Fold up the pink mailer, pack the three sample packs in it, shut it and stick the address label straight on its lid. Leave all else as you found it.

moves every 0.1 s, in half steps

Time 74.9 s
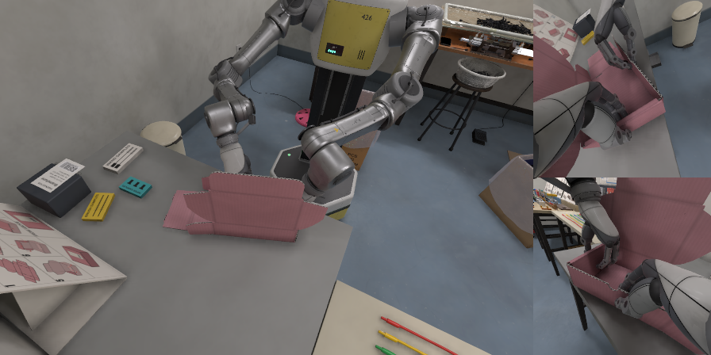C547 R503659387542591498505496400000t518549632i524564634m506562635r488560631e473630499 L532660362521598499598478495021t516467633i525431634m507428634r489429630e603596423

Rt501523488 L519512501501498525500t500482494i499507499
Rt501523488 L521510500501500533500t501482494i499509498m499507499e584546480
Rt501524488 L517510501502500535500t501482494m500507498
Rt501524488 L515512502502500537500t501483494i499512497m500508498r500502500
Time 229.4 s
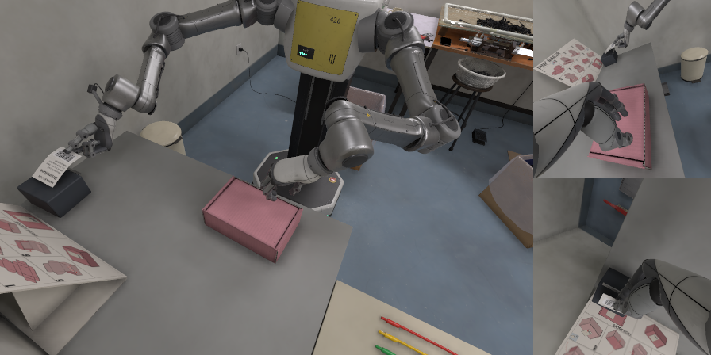C547 R369640399443503418502600503000t517543634i519555636m507549568r489546560e419598521 L522634363501599514600500497032t515473635i525425636m506425635r489425632e621604396

R525448500505500497500
R543460496505500497500
R561474491506502499500
R576486485504502500500
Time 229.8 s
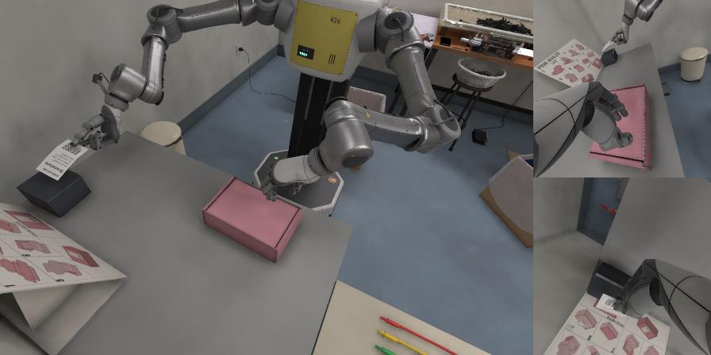C547 R377633398443507418503600507000t517543634i519555636m507549568r489546560e418592521 L522634363501599514600500497032t515473635i525425636m506425635r489425632e621604396

R586494479504502498500
R591498479
R591496479502502499500
R589496480502502499500
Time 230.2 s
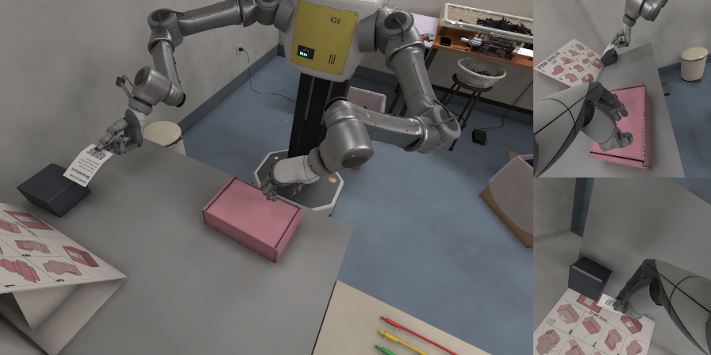C547 R396633393442510419504600509000t517543634i519555636m507549568r489546560e420593516 L522634363501599514600500497032t515473635i525425636m506425635r489425632e621604396

R591496479502502499500
R589498480502502499500
R589498480502502499500
R591496479502502499500
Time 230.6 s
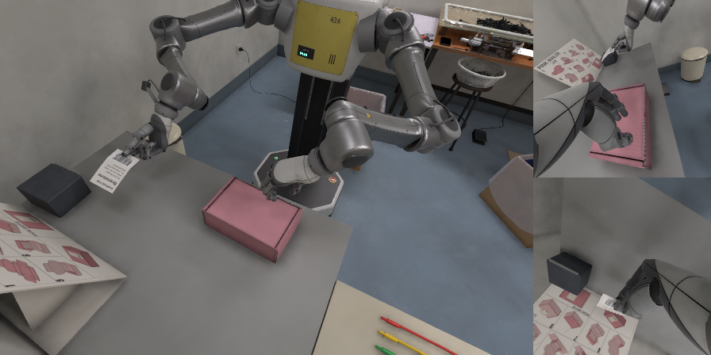C547 R418633388441511420505599510000t517543634i519555636m507549568r489546560e423596507 L522634363501599514600500497032t515473635i525425636m506425635r489425632e621604396

R589496480502502499500
R589496480502502499500
R589498480502502499500
R589496480504502498500
